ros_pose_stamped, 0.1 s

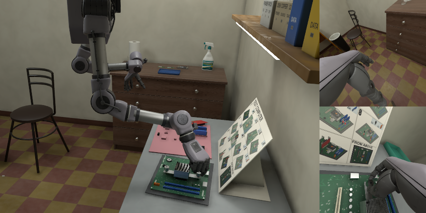R 432 -446 53, 1 2 -100, 57 -82 -1, 5, tips 14 32 124, 22 61 125, 5 45 62, -12 43 56, -28 40 51. L 219 359 139, 39 3 -92, 69 -67 27, 96, tips 15 12 123, 26 -105 124, 5 -106 125, -16 -106 122, -40 -102 103. Base. Camera 143 -1356 713, 12 92 -38, 99 -11 4
right_pose: {position: {x: 0.4323, y: -0.4464, z: 0.0527}, orientation: {x: -0.954, y: -0.301, z: -0.005, w: 0.007}}
right_gripper: {position: 0.0053}
right_thumb: {thumb_x: 0.0140, thumb_y: 0.0324, thumb_z: 0.1240}
right_index: {index_x: 0.0217, index_y: 0.0607, index_z: 0.1255}
right_middle: {middle_x: 0.0050, middle_y: 0.0448, middle_z: 0.0622}
right_ring: {ring_x: -0.0117, ring_y: 0.0426, ring_z: 0.0558}
right_little: {little_x: -0.0278, little_y: 0.0404, little_z: 0.0508}
left_pose: {position: {x: 0.2187, y: 0.3593, z: 0.1392}, orientation: {x: 0.895, y: 0.401, z: 0.185, w: 0.068}}
left_gripper: {position: 0.0960}
left_thumb: {thumb_x: 0.0150, thumb_y: 0.0120, thumb_z: 0.1231}
left_index: {index_x: 0.0259, index_y: -0.1054, index_z: 0.1244}
left_middle: {middle_x: 0.0050, middle_y: -0.1062, middle_z: 0.1253}
left_ring: {ring_x: -0.0161, ring_y: -0.1064, ring_z: 0.1217}
left_little: {little_x: -0.0397, little_y: -0.1020, little_z: 0.1032}
base: {forward: 0.0000, left: 0.0000, turn_left: 0.000}

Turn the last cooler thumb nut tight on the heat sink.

right_pose: {position: {x: 0.4314, y: -0.4460, z: 0.0528}, orientation: {x: -0.995, y: -0.103, z: -0.001, w: 0.002}}
right_gripper: {position: 0.0000}
right_thumb: {thumb_x: 0.0168, thumb_y: 0.0455, thumb_z: 0.1202}
right_index: {index_x: 0.0206, index_y: 0.0456, index_z: 0.1197}
right_middle: {middle_x: 0.0050, middle_y: 0.0448, middle_z: 0.0621}
right_ring: {ring_x: -0.0116, ring_y: 0.0422, ring_z: 0.0561}
right_little: {little_x: -0.0274, little_y: 0.0397, little_z: 0.0514}
left_pose: {position: {x: 0.2189, y: 0.3590, z: 0.1390}, orientation: {x: 0.895, y: 0.401, z: 0.185, w: 0.068}}
